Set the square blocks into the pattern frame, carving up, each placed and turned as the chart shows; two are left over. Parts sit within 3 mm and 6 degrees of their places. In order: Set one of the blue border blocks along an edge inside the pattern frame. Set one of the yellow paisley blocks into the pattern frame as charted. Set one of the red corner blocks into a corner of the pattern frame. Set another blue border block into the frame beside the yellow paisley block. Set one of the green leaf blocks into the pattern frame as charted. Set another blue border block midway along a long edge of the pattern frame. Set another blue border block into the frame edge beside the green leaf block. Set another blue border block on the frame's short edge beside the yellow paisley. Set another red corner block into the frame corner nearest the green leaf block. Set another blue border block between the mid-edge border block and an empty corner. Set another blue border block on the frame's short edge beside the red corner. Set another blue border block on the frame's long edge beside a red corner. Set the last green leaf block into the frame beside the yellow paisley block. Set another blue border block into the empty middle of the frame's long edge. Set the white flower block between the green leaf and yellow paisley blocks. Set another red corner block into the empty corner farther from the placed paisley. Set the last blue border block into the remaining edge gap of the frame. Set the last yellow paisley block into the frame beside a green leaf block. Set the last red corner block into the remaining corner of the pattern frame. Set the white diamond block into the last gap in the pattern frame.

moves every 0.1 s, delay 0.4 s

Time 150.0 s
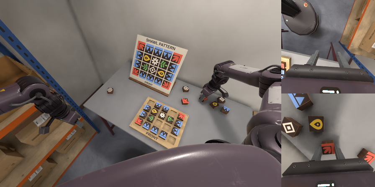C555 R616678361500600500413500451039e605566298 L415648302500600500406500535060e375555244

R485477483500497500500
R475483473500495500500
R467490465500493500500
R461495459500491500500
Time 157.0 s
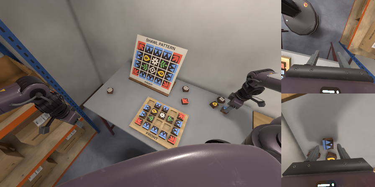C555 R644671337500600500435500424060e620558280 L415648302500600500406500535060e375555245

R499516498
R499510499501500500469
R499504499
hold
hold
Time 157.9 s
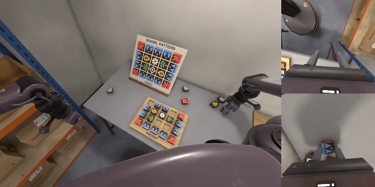C555 R644678337500600500435500424039e618561282 L415648302500600500406500535060e375555245

R498480498
R492475497
R484475497
R471480497500498500500
R457487496499497500500
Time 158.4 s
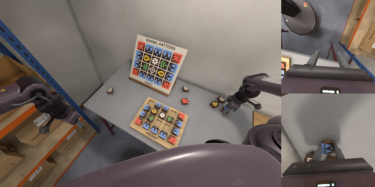C555 R644675336500600500435500424039e620559280 L415648302500600500406500535060e375555244

R446493495499497500500
R440497495500497500500
R438499494500497500500
R437500494500496501500
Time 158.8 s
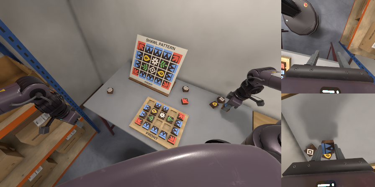C555 R637666336500600501436501424039e622556274 L415648302500600500406500535060e375555245

R437500494500496501500
R437499494500496500500
R437499494500496500500
R438499494500496501500e486504528
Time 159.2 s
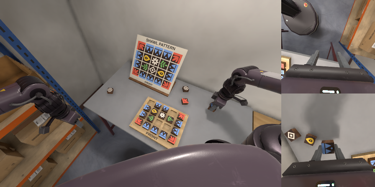C555 R609665334501600500440500420039e623555274 L415648302500600500406500535060e375555245

R441500494500497501500e482506530
R446500496500497500500e481506530
R457505494500497500500
R466506497
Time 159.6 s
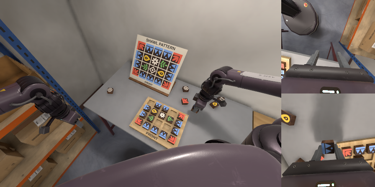C555 R581665332500600500445500417039e619557283 L415648302500600500406500535060e376555245

R477506497500499500500
R487503498
R495501499500499501500
R499500499
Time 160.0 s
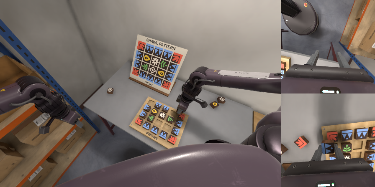C555 R560666330500600500448500414039e611560293 L416648302500600500406500535060e376555244

R500500499500500500500
hold
R500499499
hold
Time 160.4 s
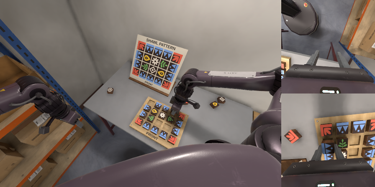C555 R554668330500600500450500414039e609561296 L416648302500600500406500535060e376555244

hold
hold
R501499499
hold
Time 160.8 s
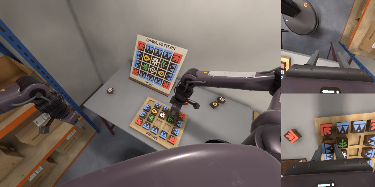C555 R554668330500600500449500414039e609561296 L416648302500600500406500535060e376555245

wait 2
R500506501507500502500
R499512502512499503500
R500512497509499502500
R501509494
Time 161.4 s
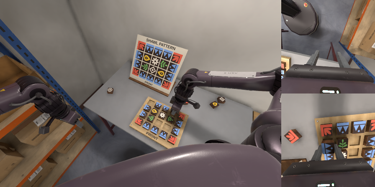C555 R554668330500600500449500414039e609561296 L416648302500600500406500535060e376555245

R501508497496500499500
R501507500491500497510
R501505500492500497503
R500503500495500498507
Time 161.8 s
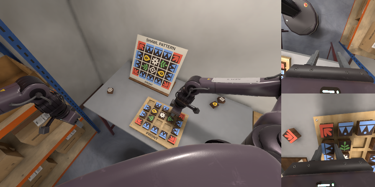C555 R554673330497599512450509414039e612562292 L415648302500600500406500535060e376555245

R500501499497500500500
R500497499
R500489499
R501482500
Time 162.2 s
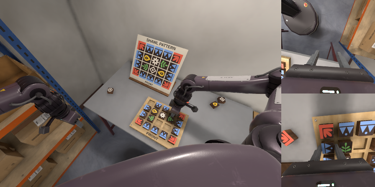C555 R555675330500600501450501413049e608564297 L416648302500600500406500535060e376555244

R507482501500502500500
R516486503500504499514
R531490506500508500500
R546494509500511500500
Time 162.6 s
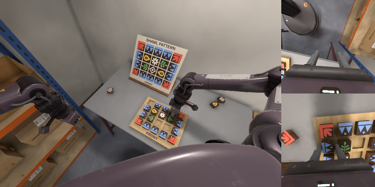C555 R555671330500600500450500413046e608563296 L416648302500600500406500535060e376555245

R558497511500514500500
R565499513500516500500
R568499514500516500500
R567499514500516500500
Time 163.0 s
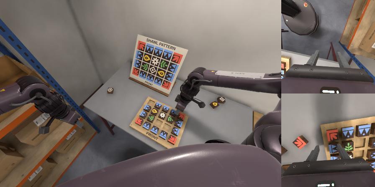C555 R568667333500600500441500420060e615560289 L416648302500600500406500535060e376555245

R566499514501516500500
R566499513501516499500e501498501
R561500512500515499500e495499508
R553501512501513499500
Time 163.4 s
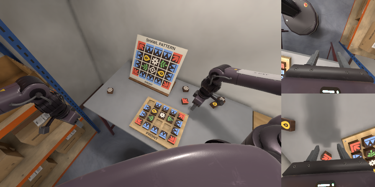C555 R597667340499600499423499436060e619558281 L415648302500600500406500535060e375555245

R539507507500510499500
R524509504500506500500
R511506502501503500500
hold
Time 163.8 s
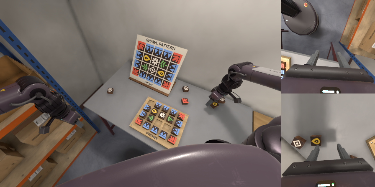C555 R624668345500600500410500456060e618558282 L415648302500600500406500535060e375555245

R499499498500500499500
hold
R499500499
R499508500
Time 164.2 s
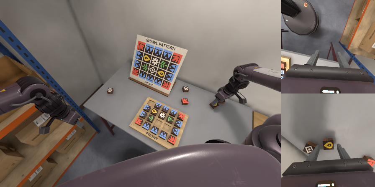C555 R631671347499600500408500461060e617560285 L415648302500600500406500535060e375555244

R499515499500500500473
R498515499
R499510499500500500469
R500504498
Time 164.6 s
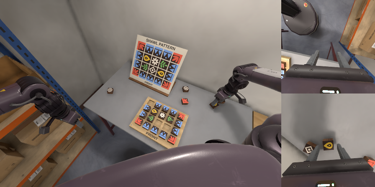C555 R631673347500600500408500461060e616561286 L415648302500600500406500535060e375555245

hold
hold
R499498498
R499490499
